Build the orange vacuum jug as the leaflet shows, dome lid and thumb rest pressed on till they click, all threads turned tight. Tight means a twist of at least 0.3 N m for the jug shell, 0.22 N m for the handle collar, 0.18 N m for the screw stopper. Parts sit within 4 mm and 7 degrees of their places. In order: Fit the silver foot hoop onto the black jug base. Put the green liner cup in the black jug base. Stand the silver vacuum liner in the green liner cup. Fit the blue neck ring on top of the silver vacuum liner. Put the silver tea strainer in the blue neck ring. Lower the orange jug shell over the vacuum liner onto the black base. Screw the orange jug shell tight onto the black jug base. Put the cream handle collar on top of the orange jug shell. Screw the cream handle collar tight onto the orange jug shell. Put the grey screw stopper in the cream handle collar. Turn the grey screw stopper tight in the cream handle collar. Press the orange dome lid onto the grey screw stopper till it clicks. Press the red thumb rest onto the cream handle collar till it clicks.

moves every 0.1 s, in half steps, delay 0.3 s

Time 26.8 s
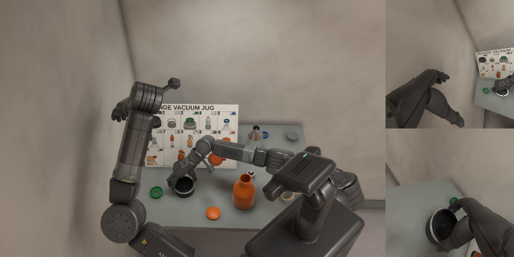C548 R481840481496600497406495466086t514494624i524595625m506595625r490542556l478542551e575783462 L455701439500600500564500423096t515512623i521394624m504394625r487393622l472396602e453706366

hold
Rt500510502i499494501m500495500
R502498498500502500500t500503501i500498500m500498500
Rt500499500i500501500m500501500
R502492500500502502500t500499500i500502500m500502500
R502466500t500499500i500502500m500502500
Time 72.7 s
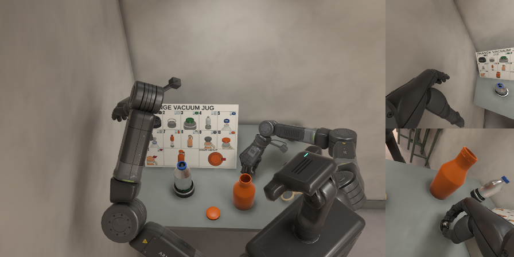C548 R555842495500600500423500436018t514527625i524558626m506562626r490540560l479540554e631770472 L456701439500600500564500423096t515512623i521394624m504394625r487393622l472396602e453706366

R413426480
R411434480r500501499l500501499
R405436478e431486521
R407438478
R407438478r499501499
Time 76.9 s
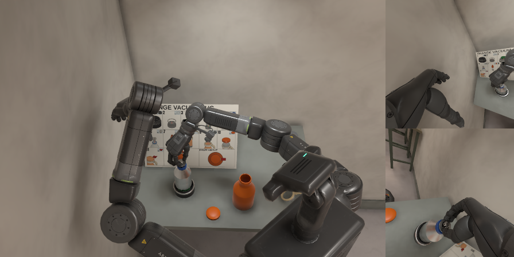C548 R480800480500600500423500436018t514527625i524558626m507563626r490542556l478542551e568756472 L455701439500600500564500423096t515512623i521394624m504394625r487393622l472396602e453706366

R502506498
hold
R502500498
R502498498
hold
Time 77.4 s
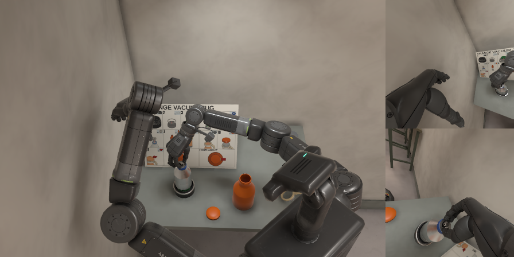C548 R480802480500600500423500436018t514527625i524558626m507563626r490542556l478542551e568757472 L455701439500600500564500423096t515512623i521394624m504394625r487393622l472396602e453706366

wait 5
Li501500500r500507501l500501500
Li502500500m501500500r500533498l502518507
Lm502500500r502562474l505549500
Li502500500r502556453l507563475
Lr503533451l505546453
Lr502508471l503518460
Ll500501479
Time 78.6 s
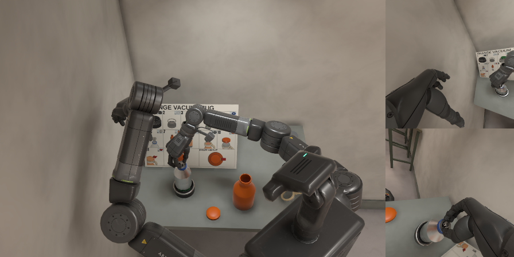C548 R480802480500600500423500436018t514527625i524558626m507563626r490542556l478542551e568757472 L455701439500600500564500423096t515512623i523395624m505394625r487428618l474416609e453706366

Ll501500496
Rt502514496i499496498m499494497r500501500 L506496510502500498500r500499496l501499496
R502498498500502498500t501499500i501510501m500507500r500499502l500500502 L514492535504502496500e517476513
Rt501481500i502525501m500523500r500498507l501497505 L521504559506502492500r500500498l500500499e521474513
R502496500500502500500t501473500i501528501m500529500r501497507l501498508 L525536569508502490500r500500499l500500499e511504521
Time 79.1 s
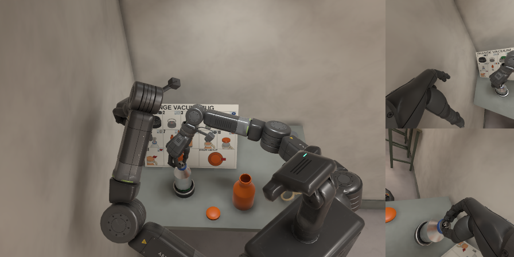C548 R480802480500600500423500436018t514527625i524558626m507563626r490542556l478542551e568757472 L455701439500600500564500423096t515512623i524395624m506394625r490461570l478462562e453706366

R502484500i498521499m500523499r500499507 L525570571511504486500e495542524
R500458500500498500500i498515498r500500504 L521588561513504485500l500499500
R516444493500494500500r500500502 L518600549515504485500
R551450482500488500500i500505499r500500501 L514602535515504485500
R583464478500484500500r500500501 L513606529515506483500
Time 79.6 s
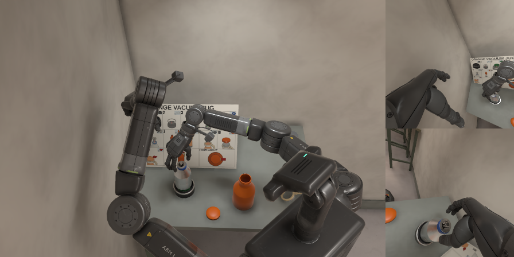C548 R480801480501600500422501437067t515505625i525585627m506589626r490540563l479539558e568757472 L461708454508600505562499422096t515512623i524395624m506394625r490460567l479461559e456706371

R599480475500480500500 L515606527515506481500
R605494475498476500500l500499500 L513610525515504479500
R605502473498474500500e585510518 L511612523515504479500
R601504473498474500500 L507610518515506481500
R603506473498472500500 L505614514515506479500
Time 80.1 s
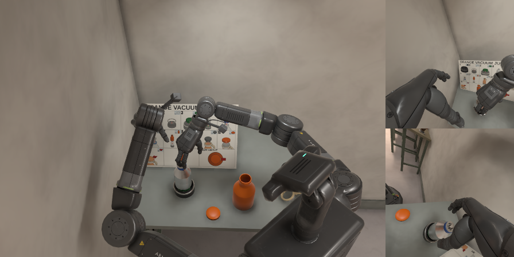C548 R494791476501600501430501429077t515501625i524593625m506593625r490540566l479540559e582756477 L465736465523596517559500419096t515512623i524395624m506394625r490460566l479461560e449728370

R601508473498472498500 L505610512515506479500
R601512473500474498500 L506612510515506479500
R597516474500476500500 L506612508515504479500
R591520476498480500500 L506614508513504481500
R575522479498484498500 L506614506513504481500e519568477
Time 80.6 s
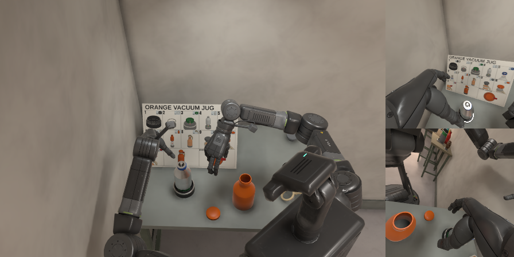C548 R521792469500600500449500414077t515501625i524593625m506593625r490540566l478539559e604758480 L468766471543586527555500416096t515512623i524395624m506394625r490460566l479461560e447753364

R555526482498488498500 L504614506513504481500
R533522489500492500500 L502614504511504480500
R514512495 L504616504511504482500
L504610502511504484500
L504608500509504486500
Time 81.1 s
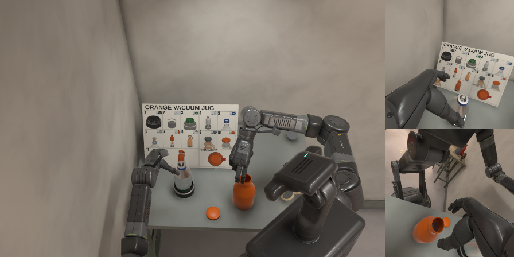C548 R541797464500600500464500407077t515501625i524593625m506593625r490540566l478539559e622760478 L470793474557575534551500414096t515512623i524395624m506394625r490460566l479461560e451773358

R500498496 L502592500507502488500
L504576500504502492500
L502548500504500496500
L502522498502500498500
hold
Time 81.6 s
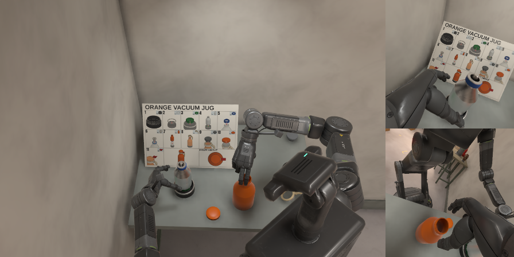C548 R544799464500600500466500406077t515501625i524593625m506593625r490540566l478539559e624760477 L471822475569562537548500412096t515512623i524395624m506394625r490460566l479461560e462789359

hold
hold
hold
L498496498
R498498496 L498494496
hold
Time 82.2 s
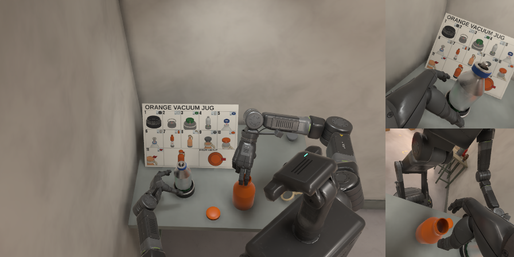C548 R544799463500600500466500406077t515501625i524593625m506593625r490540566l478539559e624760477 L471831476571559538547500412096t515512623i524395624m506394625r490460566l479461560e466792360

hold
hold
R498520500t500503500i500494500m500495500 L514520501
R498542500 L526542503
R498548500t500503500i500494500m500495500e498514496 L532554507
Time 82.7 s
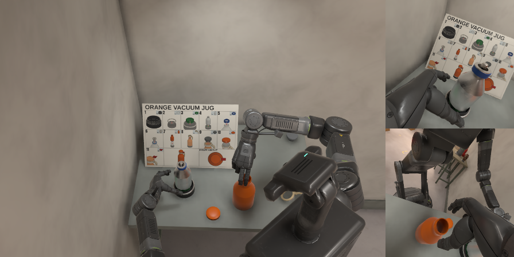C548 R544800463500600500466500406077t515501625i524593625m506593625r490540566l478539559e624760477 L471830475571559538547500412096t515512623i524395624m506394625r490460566l479461560e466792360

R500538500500500500500t500503500i500494500m500495500e498508498 L530552511
R500520498t500503500i500494500m500495500 L526544511
Rt500503500i500494500m500495500 L520532507
Rt500504500i500495500m500495500 L510516502
Ri500495500m500495500
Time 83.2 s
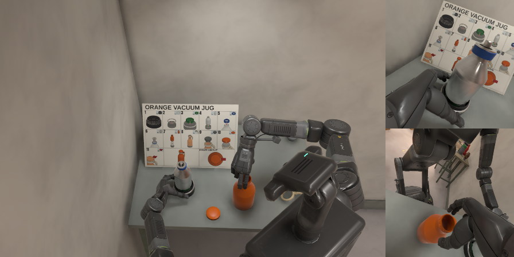C548 R544809464501600500466500406066t515504625i524584625m506586625r490540566l478539559e623763476 L478842478572559538547500412096t515512623i524395624m506394625r490460566l479461560e472796364

Rt500503500i500495500m500495500
Rt500504500i500495500m500495500 L500498498
Rt500504500i500495500m500495500
Rt500504500i500495500m500495500
Rt500504500i500496500m500495500
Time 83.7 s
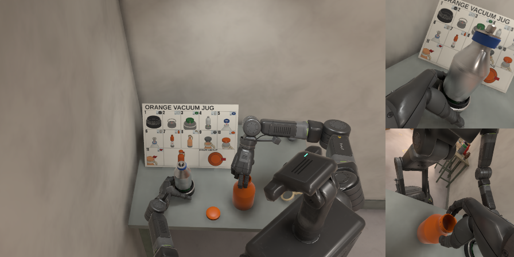C548 R544809464500600500466500406053t515509625i524576625m506578625r490540566l478539559e623763476 L479845479571559538547500412096t515512623i524394624m506394625r490460566l479461560e476797366

Rt500505500i500501500m500495500
Rt499500500m500495500
Rt500505499i500497499m500498499
Rt500515498i499492499m500493498r500500498l501501498
Rt502526495i499487498m500490496r500500497
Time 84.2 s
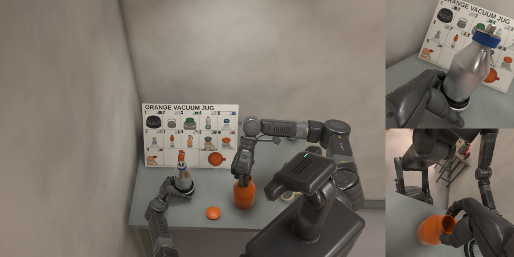C548 R544809464500600500466500406044t515513625i524573625m506572626r490540566l478539559e623763476 L479846479571559538547500412096t515512623i524394624m506394625r490460566l479461560e476797366

Rt502527494m499488495l501501497
Rt502527494i498486497m499486495r500500497
R500492496t502528494i498485497m499485495r500500497l500500498 Lt500497501i500506501m500503500
R500470496t502529493i498484496m500484495l500500498 Lt500495501i500508501m500505500
R498442498t502530493m500485495r500500497l500500498 Li500506501
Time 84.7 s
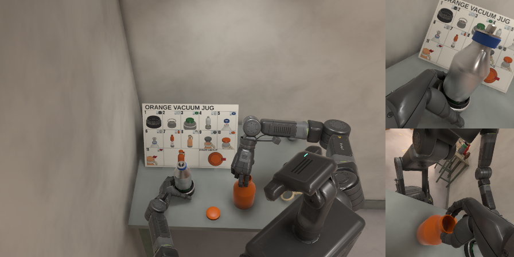C548 R544809464500600500466500406041t515515624i524571625m506571625r490540564l479540557e623763476 L479845479571559538547500412096t515512623i524394624m506394625r490460566l479461560e476797366

R498418498l500501498 Lt500495501i500499500m500505500
R500404496r500501497l500501498 Lt500494500m500505500
R500396496l500501498 Lt500494500m500505500
R500396498e483458513 Lm500505500
R500404498r500501498l500501498 Lt500495501i500504501m500503500l500500499
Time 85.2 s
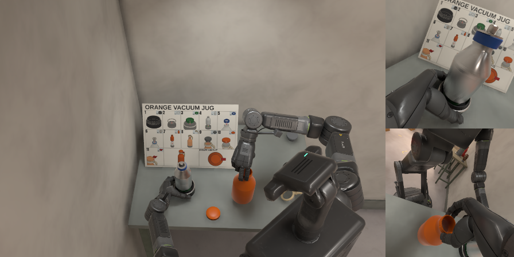C548 R543797464500600500466500406040t515515624i524571625m506570625r490540559l479540554e623760478 L479846479571559538547500412092t515506624i524399625m506400625r490460566l479461560e476797366

R500414498 Lt500483502i499510502m500509500r500500497l500500498
R500430496 Lt501471502i499515503m500514500l500500497
R500446496r499501499 Lt501468500i499515502m500516499r500500497l501500497
R498468496 Lt501468500r500500497
Lm500516499r500500497l501499498
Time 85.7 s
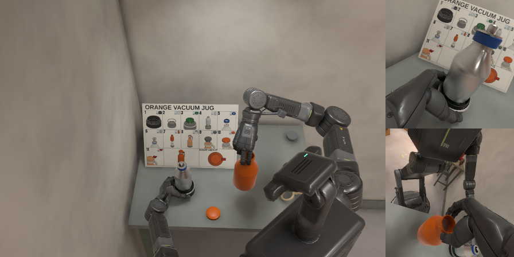C548 R544774464500600500466500406040t515515624i524571625m506570625r490541557l478542551e620751480 L479846479571559538547500412087t515504624i524400626m506402625r490460566l479461559e476797366

Lr500500497l500500498
Lm500517499r500500497l500500498
Ll500500498
Lr500499497l500499498
R496496500
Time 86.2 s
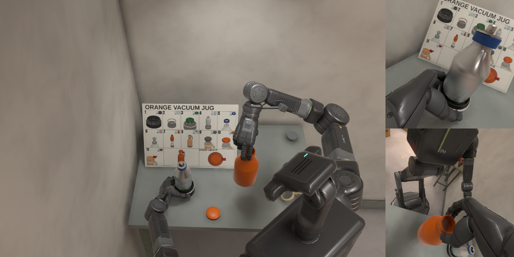C548 R543767464500600500466500406040t515515624i524571625m506570625r490542556l478542551e618748481 L479845479571559538547500412084t515502625i524403626m506402625r491460561l479460555e476797366

R486492505500504500500
R469486515500508500500 Lr499499499l500499498
R453482524500510500500
R439478529502512500500
R424472533502516500500 Lr500499499
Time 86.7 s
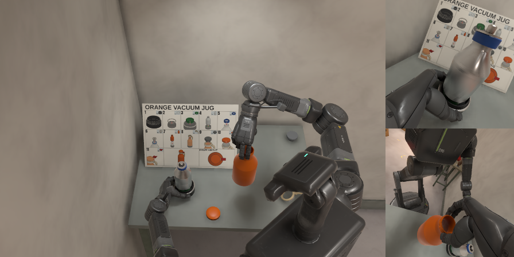C548 R542766465500600500464500407040t515515624i524571625m506570625r490542556l478542551e617748481 L479845479571559538547500412084t515502625i524403626m505402625r491459557l479459553e476797366

R416466534500520500500e416486500
R410464534500522500500e412488494
R404464534502524500500e406478490
R403464528502524502500e409476484
R405466520502522502500e409476478
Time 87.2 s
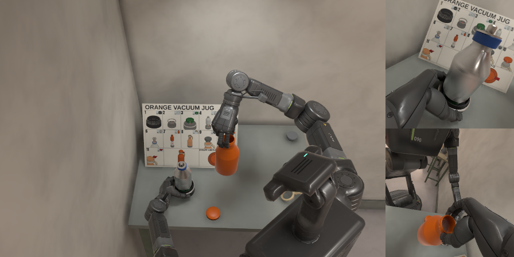C548 R526761473501600499453500412040t515515624i524571625m506570625r490542556l478542551e600745482 L479845479571559538547500412084t515502625i524403626m505402625r490458556l478458551e476797366

R407468514502522502500e411470474
R412474506502522500500e419472468
R418478500502522500500e427472467
R426484493502520502500e435482467
R438488489502516502500e445486469
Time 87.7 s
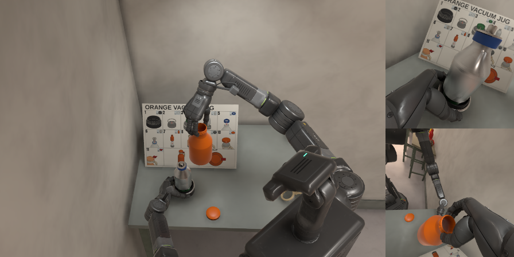C548 R498752481501600499434500425040t515515624i524571625m506570625r490542556l478542551e576739478 L479845479571559538547500412084t515502625i524403626m505402625r490458556l478458551e476797366

R453492488502512502500e459490474
R470494491502508500500
hold
hold
hold
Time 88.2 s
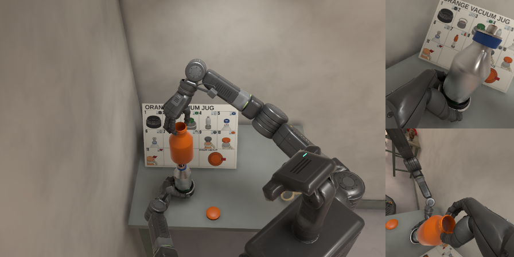C548 R482749480500600499424500434040t515515624i524571625m506570625r490542556l478542551e561734470 L479845479571559538547500412084t515502625i524403626m505402625r490458556l478458551e476797366

R502498498500500502500
hold
hold
hold
R502514496t504531493i498484496r500501500
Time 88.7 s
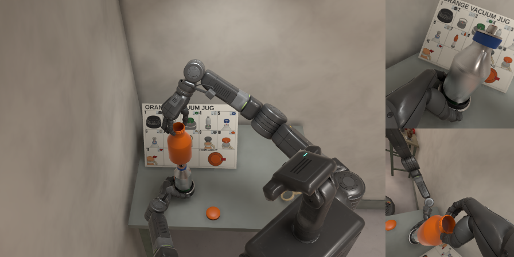C548 R480749479500600500423500436040t515515624i524571625m506570625r490542556l478542551e559733469 L479845479571559538547500412084t515502625i524403626m505402625r490458556l478458551e476797366

R502530496
R502534498
R502528500
R502516498 Li497512501m501517499r500499500
hold
hold
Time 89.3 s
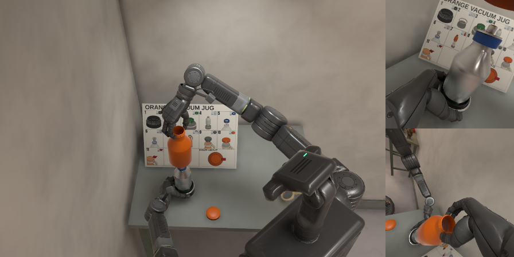C548 R480754479500600500423500436040t516515625i524571625m506570625r490543556l478542551e561737470 L479845479571559538547500412084t515502625i524403626m505402625r490458556l478458551e476797366

Rt501531492i497484495m500486495
hold
hold
R504496498
hold
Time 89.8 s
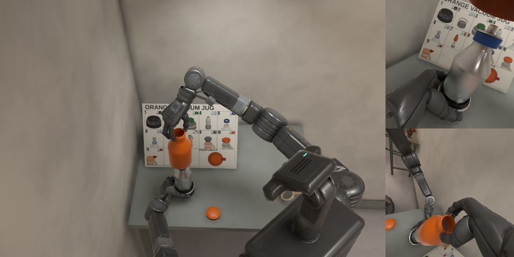C548 R480757479500600500423500436040t516515625i524571626m506570625r490543556l478542551e561739470 L479846479571559538547500412085t515502625i523401625m506402625r490457556l478458551e476797366

hold
hold
R500522500498500498500
R500548502496500496500
R500572500
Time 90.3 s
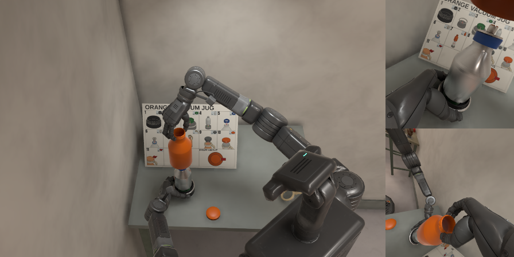C548 R481757479500600500423500436040t516515625i523571625m506570625r490543556l478542551e561739470 L479846479571559538547500412085t515502625i523401625m506402625r490457556l478458551e476796366

R500580498
R502588498
R502588498 Li500513502m500517500
R502580498
R502570498
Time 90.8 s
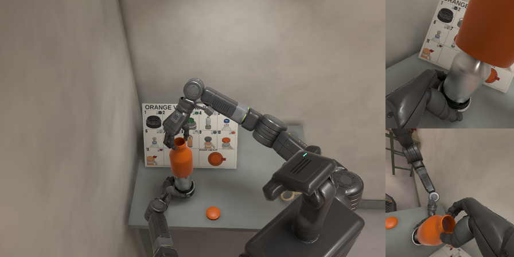C548 R480773480502600498423500436040t516515625i523571625m506570625r490543556l478542551e562747470 L479846479571559538547500412085t515502625i523402625m506403625r490457556l478458551e476796366

R502556498t501530493
R502542498e504516498
R502522498
hold
hold
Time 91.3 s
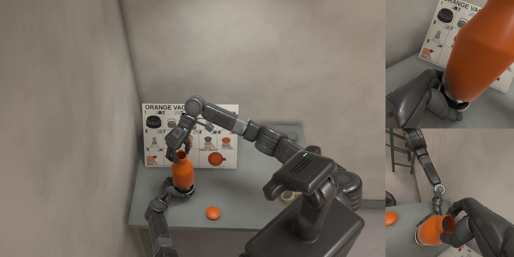C548 R480792480502600498424500436040t515515625i523571625m506570625r490543556l478542551e564759469 L479846479571559538547500412085t515502625i524401626m506402625r490457556l478458551e476797366

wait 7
R502498498
R502502498
R502506498
R502508498
R502508498
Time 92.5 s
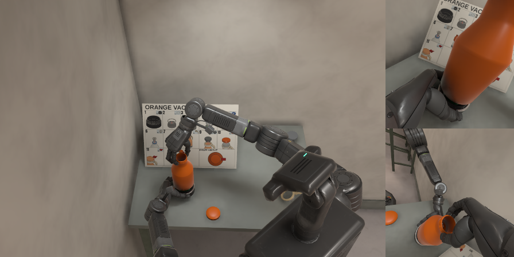C548 R480794480502600498423500436040t515515625i523571625m506570625r490543556l478542551e565760469 L479845479571559538547500412084t515502625i524403626m506402625r490457556l478458551e476797366

R500508498
R500508498
R502506498
R502506498
R502506498
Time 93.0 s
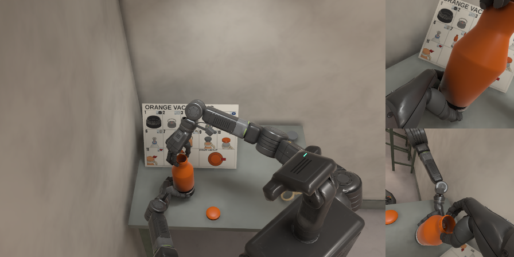C548 R480797480502600498423500436040t515515625i523571625m506570625r490543556l478542551e565761469 L479845479571559538547500412084t515502625i524403626m506402625r490457556l478458551e476797366

Rt500530493i499484496
R502500498
hold
hold
R500500500500518500500t500528494i498485496m500487496
